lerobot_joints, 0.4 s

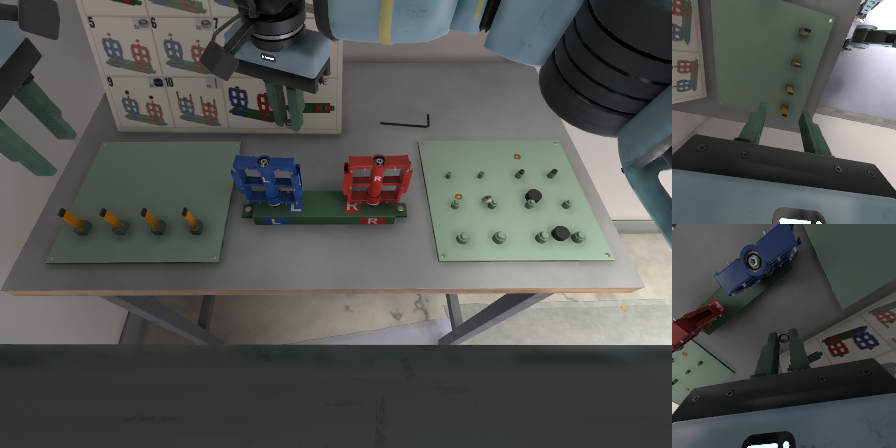R joints 125 -4 -93 62 -82 89 -93, 553 68 113, 0 1 -100, 37 93 1, 15. L joints 131 64 -88 115 -80 100 -39, 448 324 165, 0 1 -100, -100 0 0, 45. Torso joints 380. Base. Head 0 60. Camera 191 0 439, 50 0 -87, 0 -100 0
{"right_j1.pos": 125.4, "right_j2.pos": -3.8, "right_j3.pos": -93.5, "right_j4.pos": 61.7, "right_j5.pos": -82.5, "right_j6.pos": 89.1, "right_j7.pos": -93.1, "right_grip.pos": 13, "left_j1.pos": 130.8, "left_j2.pos": 64.3, "left_j3.pos": -88.3, "left_j4.pos": 114.8, "left_j5.pos": -80.5, "left_j6.pos": 99.7, "left_j7.pos": -38.5, "left_grip.pos": 41, "t1.pos": 379.5, "forward.pos": 0.0, "left.pos": 0.0, "turn_left.pos": 0.0, "pan.pos": 0.1, "tilt.pos": 60.1}

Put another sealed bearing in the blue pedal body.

{"right_j1.pos": 130.4, "right_j2.pos": -1.9, "right_j3.pos": -91.1, "right_j4.pos": 75.2, "right_j5.pos": -78.5, "right_j6.pos": 91.3, "right_j7.pos": -58.2, "right_grip.pos": 0, "left_j1.pos": 130.8, "left_j2.pos": 64.3, "left_j3.pos": -88.3, "left_j4.pos": 114.8, "left_j5.pos": -80.5, "left_j6.pos": 99.7, "left_j7.pos": -38.5, "left_grip.pos": 41, "t1.pos": 379.5, "forward.pos": 0.0, "left.pos": 0.0, "turn_left.pos": 0.0, "pan.pos": 0.2, "tilt.pos": 60.0}
